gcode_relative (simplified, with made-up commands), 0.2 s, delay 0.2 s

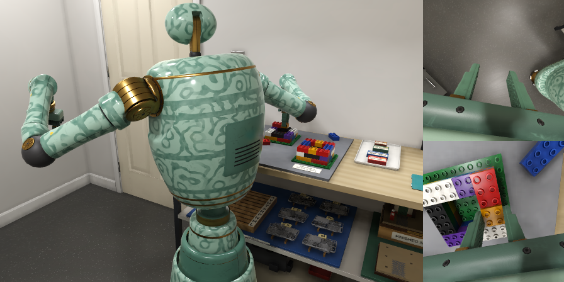R 137 -665 81, 0 0 -100, 25 -97 0, 30. L 519 356 167, 26 0 -97, -65 -74 -17, 45. Base. Camera -722 719 571, 67 -66 -35, -70 -71 -1

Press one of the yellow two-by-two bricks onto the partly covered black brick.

T1 G91 G1 X0.0 Y0.0 Z-6.7 A-0.1 B0.0 C0.0 S0.0
M100 (base) -0.1 0.0 0.0
